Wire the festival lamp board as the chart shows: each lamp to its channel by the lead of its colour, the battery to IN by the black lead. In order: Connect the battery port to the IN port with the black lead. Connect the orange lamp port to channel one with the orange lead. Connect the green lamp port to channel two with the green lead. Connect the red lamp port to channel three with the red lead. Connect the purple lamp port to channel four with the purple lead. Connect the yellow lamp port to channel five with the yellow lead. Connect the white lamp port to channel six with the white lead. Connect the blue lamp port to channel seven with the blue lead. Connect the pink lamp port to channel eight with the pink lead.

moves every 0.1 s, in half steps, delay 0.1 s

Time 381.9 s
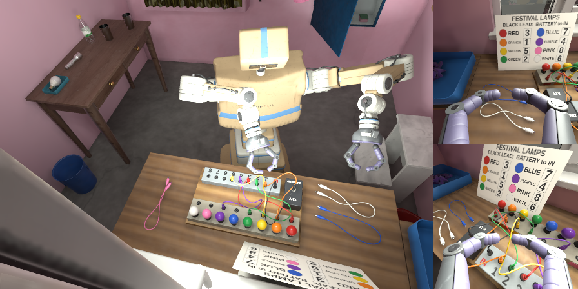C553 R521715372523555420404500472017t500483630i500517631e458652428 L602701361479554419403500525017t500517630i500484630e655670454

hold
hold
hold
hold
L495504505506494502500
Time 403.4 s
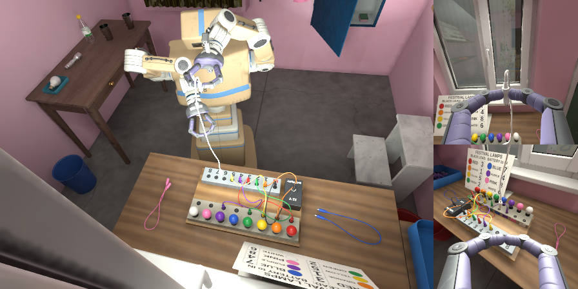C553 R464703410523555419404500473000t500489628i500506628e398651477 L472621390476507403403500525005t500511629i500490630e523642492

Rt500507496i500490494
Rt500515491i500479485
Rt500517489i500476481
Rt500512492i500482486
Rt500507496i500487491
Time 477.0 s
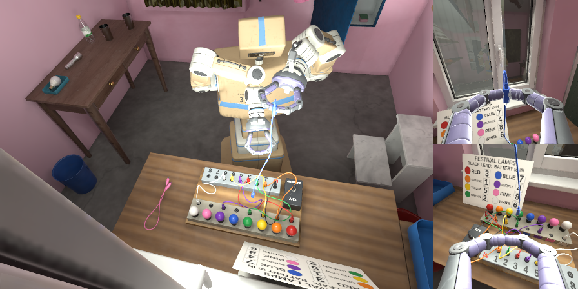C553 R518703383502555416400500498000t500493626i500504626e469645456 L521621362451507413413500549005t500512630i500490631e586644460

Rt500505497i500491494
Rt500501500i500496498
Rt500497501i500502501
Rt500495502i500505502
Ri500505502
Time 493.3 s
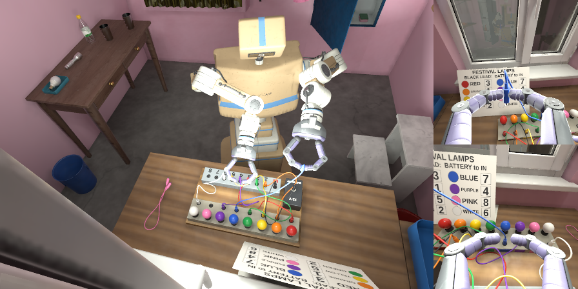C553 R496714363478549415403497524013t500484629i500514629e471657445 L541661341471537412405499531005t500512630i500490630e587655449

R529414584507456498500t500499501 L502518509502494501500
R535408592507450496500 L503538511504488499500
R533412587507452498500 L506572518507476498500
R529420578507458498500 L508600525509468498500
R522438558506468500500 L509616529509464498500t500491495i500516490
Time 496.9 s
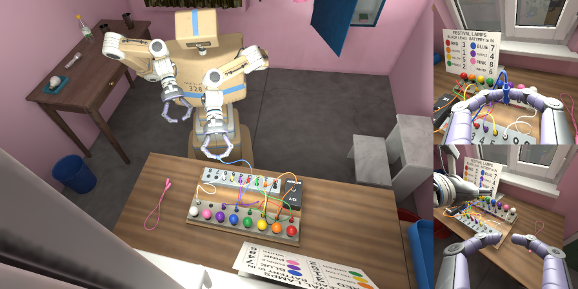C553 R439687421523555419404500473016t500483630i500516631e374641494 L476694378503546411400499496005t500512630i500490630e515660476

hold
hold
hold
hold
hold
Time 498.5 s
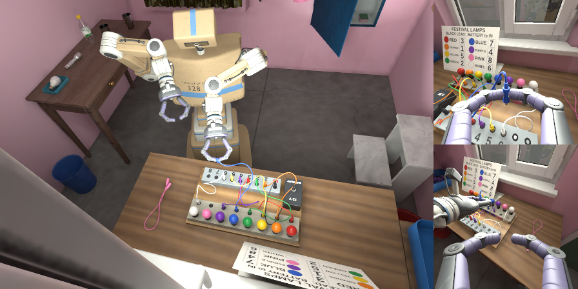C553 R439687421523555419404500473016t500483630i500516631e373641495 L478710381503539408400499497005t500512630i500490630e520665471

L474608535469500500500t500491495i500516489
L469594531467500499500t500489494i500518487e447606467
L475578522469500498500t500488492i500521484e460610473
L489560511476500498500t500486491i500523482e477594479
L497542505482500499500t500484490i500525480e491570487
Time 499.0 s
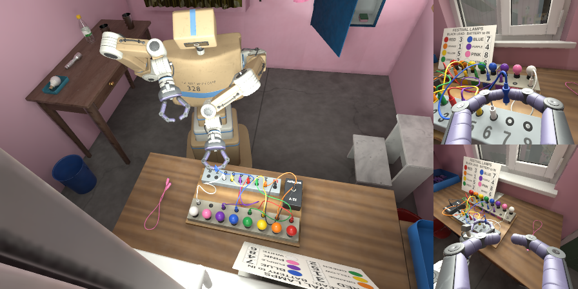C553 R438687421523555419404500473016t500483630i500516631e373641495 L472732388502517401400498497005t500511629i500490630e511684465

L501526504t500485490e500544494
L503508505494498500500t500487492i500522483e497522497
Lt500491495i500518488e496510499
L501496502498500499500t500493496i500514490
hold
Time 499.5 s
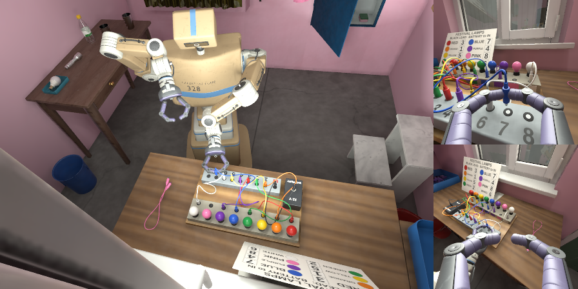C553 R439687421523555419404500473016t500483630i500516631e373641495 L472739388503507400400498497004t500511629i500490630e510694464

hold
hold
hold
L501502502
L499506502e505510497
L499510504e509516498
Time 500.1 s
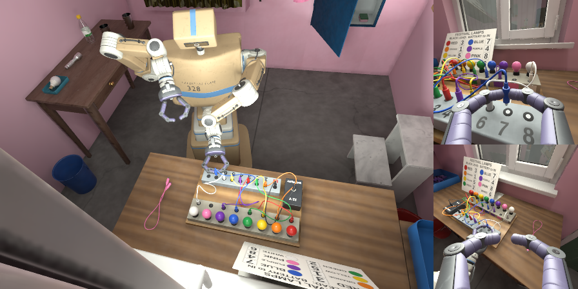C553 R439687421523555419404500473016t500483630i500516631e373641495 L472739388503507400400499497005t500512630i500490630e509694464

L499508504e507514498
L501508502e502508499
L501508502e502508501
L501508502e507510498
L501510504e505510495
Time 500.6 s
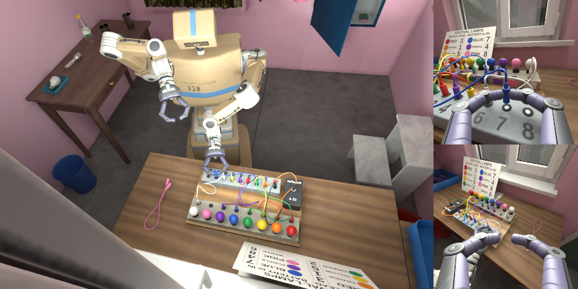C553 R439687421523555419404500473016t500483630i500516631e373641495 L471742388503507400400499497005t500512630i500490630e511698463

L501508504
L503510505t500491495i500516489
L501512502t500489494i500518487
L501516502t500488493i500521485
L501516504t500486491i500523482
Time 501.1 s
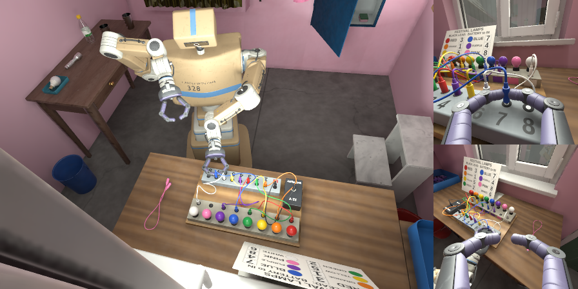C553 R439687421523555419404500473016t500483630i500516631e373641495 L471744388503507400400499497005t500512629i500490630e512700463

L501520504t500484490i500525480
L501522504t500483488i500527477
L501520504
L501496502t500483487i500527478
L501496504i500527479
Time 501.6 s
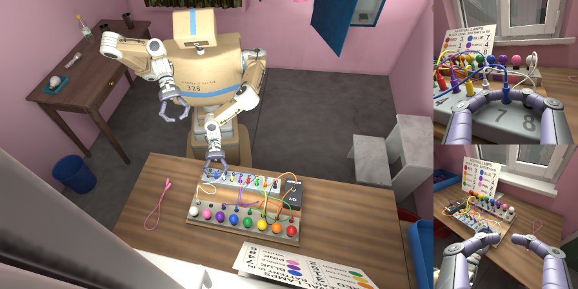C553 R439687421523555419404500473016t500483630i500516631e373641495 L471746388503506400400498497004t500511629i500490630e511700463

hold
hold
hold
hold
L500502506
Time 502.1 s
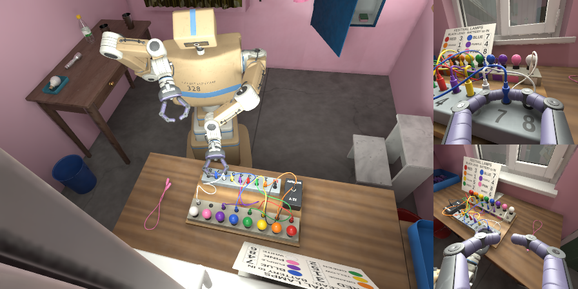C553 R439687421523555419404500473016t500483630i500516631e373641495 L471746388503507400400499497004t500511629i500490630e511700463

L500504506
L501506504
hold
hold
hold
L501498502500500500500
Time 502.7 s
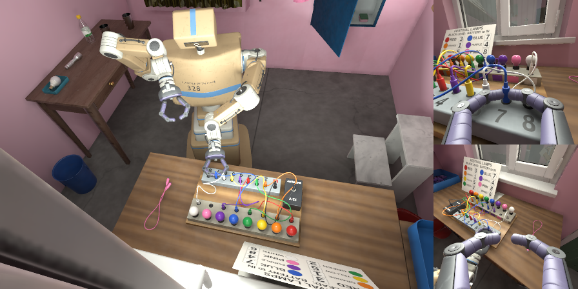C553 R439687421523555419404500473016t500483630i500516631e373641495 L471746388503507400400499497004t500511629i500490630e511700463

hold
hold
hold
L501496502
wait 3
Lt500488492i500521486
Lt500496498i500507497
R501498502 Lt500501500i500499500
Lt500504500i500497500
Lt500505500i500494500
Lt500506500i500494500
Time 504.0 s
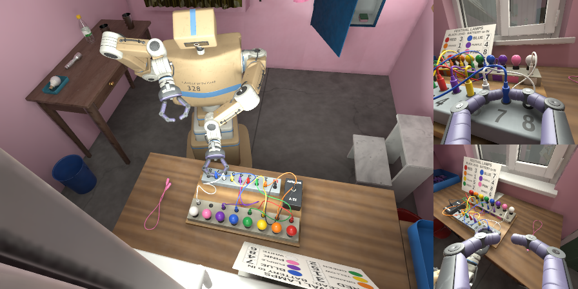C553 R439687421523555419404500473016t500483630i500516631e373641495 L471746388503507400400499497008t500513629i500488631e511700463

Lt500503501i500495500
Li500498500
Lt500499500
Lt500499500
L501498504i500501500
L502500509504500501500
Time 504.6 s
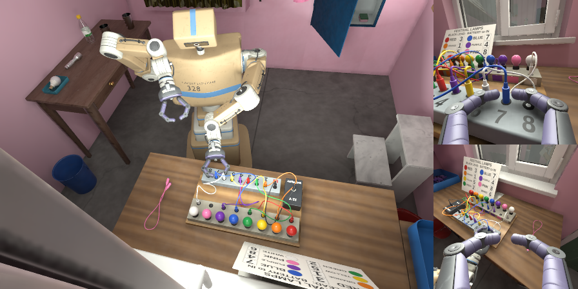C553 R439687421523555419404500473016t500483630i500516631e373641495 L471746388503507400400499497017t500517630i500483631e511700463

L500502515510500501500
L500496529520500501500
L500486539527500501500
L499480543529500501500
L486478544528504503500e473418516
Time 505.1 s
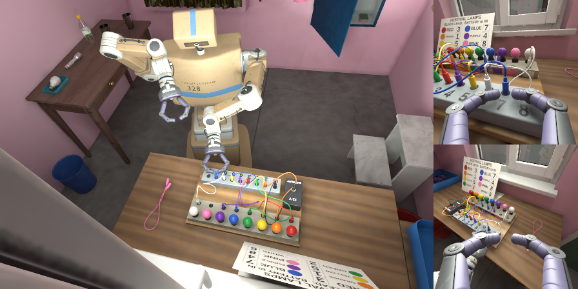C553 R439687421523555419404500473016t500483630i500516631e373641495 L471745394502524403400499498017t500517630i500484631e515699462

L497476541529500501500e447366536
L510464540528496497500e462368542
L511442542532494498500e499386541
L510420540533500501500e525388544
L519400530527508501500e565394542
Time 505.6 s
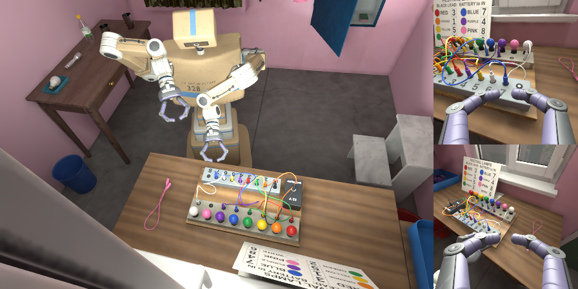C553 R439687421523555419404500473016t500483630i500516631e373641495 L471734404501547412400499498017t500517630i500484631e511668471

L534400519519520499500
L550412513511530499500
L558434509506534500500e651480516
L548460507502530499500e624504510
L534478505502520499500
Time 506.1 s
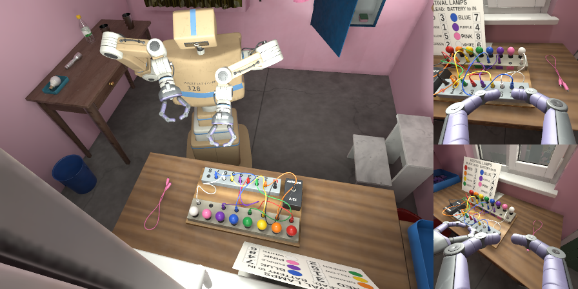C553 R439687421523555419404500473016t500483630i500516631e373642495 L480717408485555418402499518017t500517630i500484631e535657477

L515490504500510500500
hold
hold
hold
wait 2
B504499500
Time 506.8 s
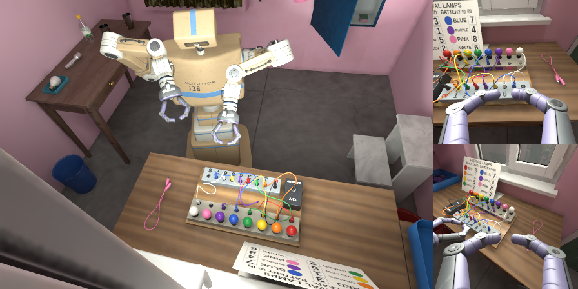C553 R439687421522555419404500473016t500483630i500516631e373642495 L483715408479555419403500524017t500517630i500484631e546658478

B513496499
B523493498
B532491497
B537489497
B536489498
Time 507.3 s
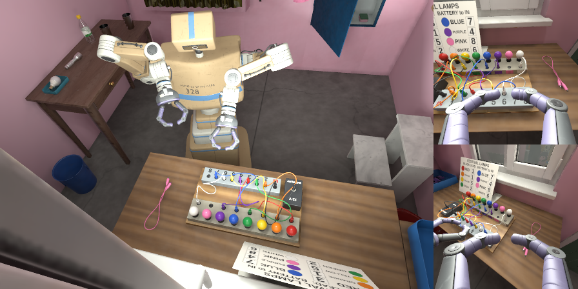C553 R435687410522555419404500474016t500483630i500516631e369642483 L480715397479555419403499525017t500517630i500484631e542658465

B532490498
B523493498
B513497499
hold
hold
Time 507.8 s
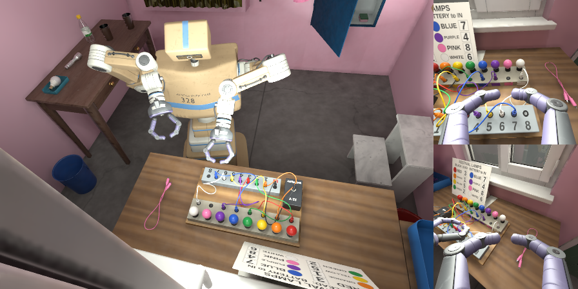C553 R431687399522555419403500474016t500483630i500516631e366641474 L475715385479555419403500525017t500517630i500484631e539657455

hold
hold
hold
hold
hold
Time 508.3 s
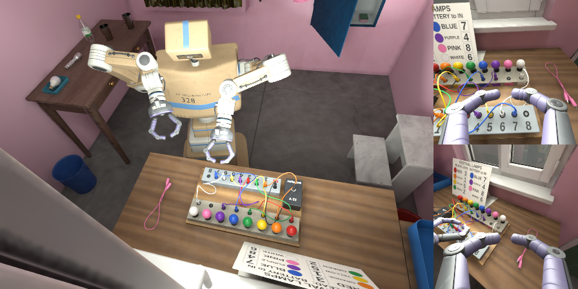C553 R431687399522555419403500474016t500483630i500516631e366642474 L475715385479555419403499525017t500517630i500484631e539658455

R496512501508502500500e500510484
R488532497518506501500e503516474
R477564492532512502500
R466592487547518504500
R460612485557522505500
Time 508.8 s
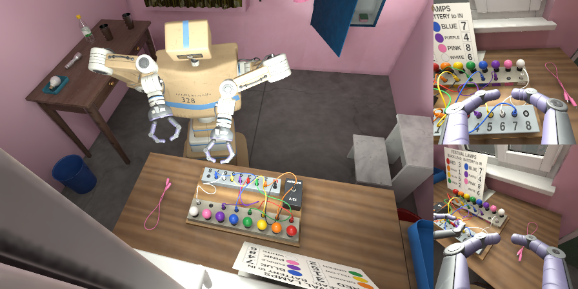C553 R429694398518564425402502478016t500483630i500516631e367644470 L476715386479555419403500525017t500517630i500484631e539658455

R457624484563524504500
R455628484565526505500
R455628484565524505500
R459622483561522506500
R464612486551520503500
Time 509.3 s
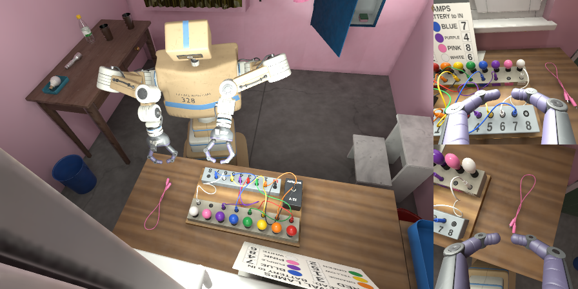C553 R416730394503596473400504503016t500483630i500516631e379660451 L476715385479555419403500525017t500517630i500484631e539658455

R473594491534514503500
R483574495520508501500
R492546500
R498526501
hold
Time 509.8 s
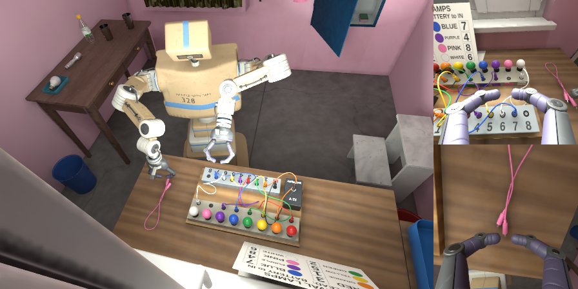C553 R412750393500600497401500512016t500483630i500516631e386672444 L476715386479555419403500525017t500517630i500484631e539658455

R499502504
hold
hold
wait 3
R497498503
hold
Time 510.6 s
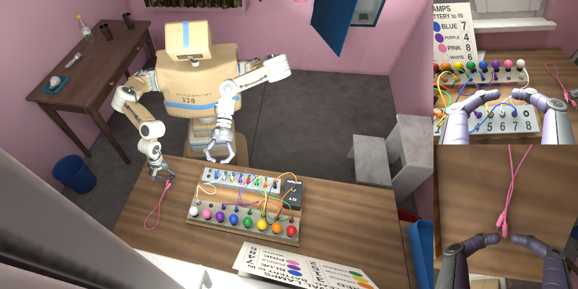C553 R411751393500600496401500513016t500483630i500516631e385672444 L476715386479555419403499525017t500517630i500484631e539658455

hold
hold
R501512504500498500500
R502528507502496501500
R500540508502496501500
R494540507500496500500
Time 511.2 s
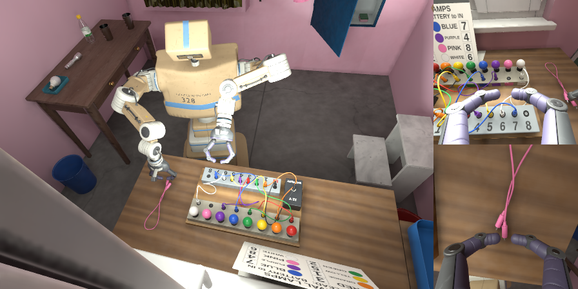C553 R412755393500600497401500511016t500483630i500516631e385674443 L476715386479555419403499525017t500517630i500484631e539658455

R490530506
R489516503
R487506503
R484504504
R482500506
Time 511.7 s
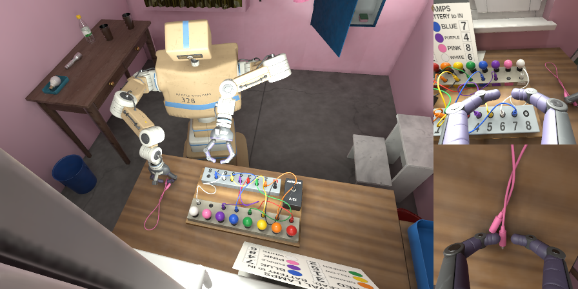C553 R409761393500600497400500509016t500483630i500516631e381677442 L476715386479555419403499525017t500517630i500484631e539658455

R482500506
R482500504
R484502504
R486502505
R489504503
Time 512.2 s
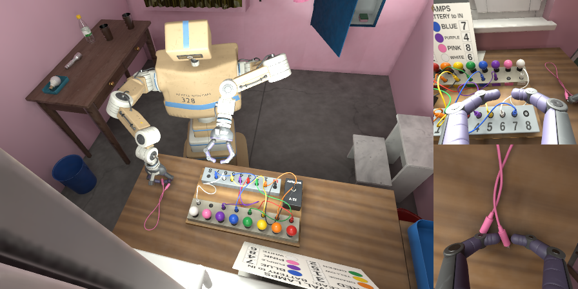C553 R405762394500600497400500509016t500483630i500516631e377677442 L476715386479555419403499525017t500517630i500484631e539658455

hold
hold
Rt500499500
Ri500501500
Rt500505500i500496500
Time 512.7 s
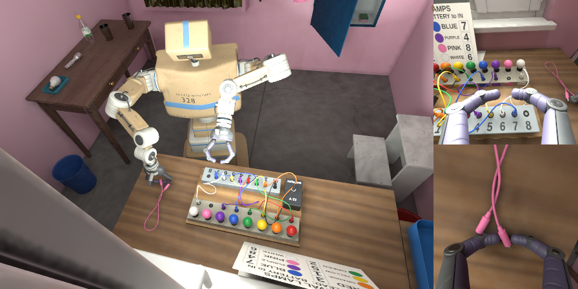C553 R404762394500600497400500509016t500483630i500516630e376677442 L476715386479555419403499525017t500517630i500484631e539658455

hold
hold
Rt500501499i500496498
Rt500508495i500485491
Rt500514489i500476482
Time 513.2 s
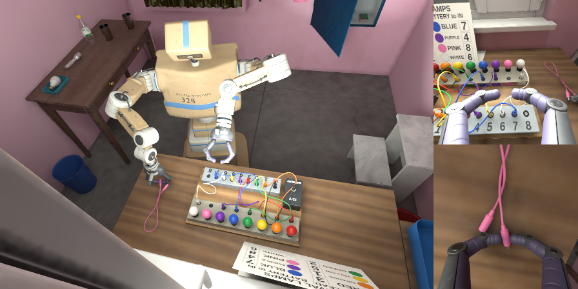C553 R404762394500600497400500509009t500487630i500513630e376677442 L476715386479555419403500525017t500517630i500484631e539658455

Rt500516488i500475481
Rt500517489i500475483
Ri500476484
hold
hold
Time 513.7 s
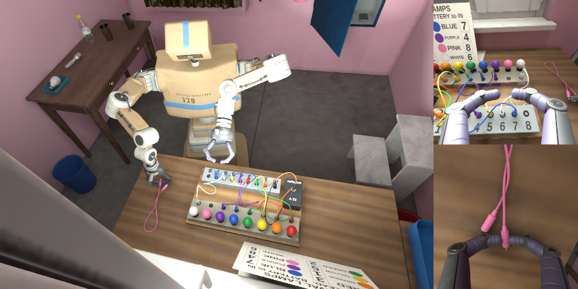C553 R404763394500600497400500509005t500489628i500510628e376677442 L476715386479555419403500525017t500517630i500484631e539658455

Rt500513492i500481488
Rt500504498i500492497
Rt500499500i500500501
Rt500497500i500502500
Rt500497499i500503499
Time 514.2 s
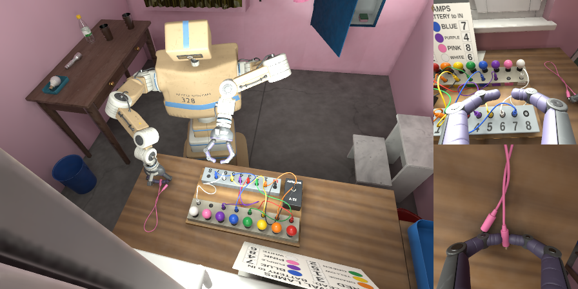C553 R404763394500600497400500509009t500486629i500512630e376677442 L476715386479555419403500525017t500517630i500484631e539658455

Ri500502499
hold
Ri500501500
Rt500499501i500502501
hold
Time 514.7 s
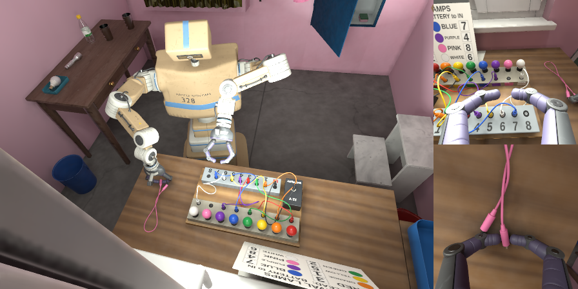C553 R404763394500600497400500509013t500484628i500514629e376677442 L476715386479555419403500525017t500517630i500484631e539658455

R499498504499498502500
R499498502499488502500t500499501i500501501
R501496498500478500500
R501496496500482500500
R499498496
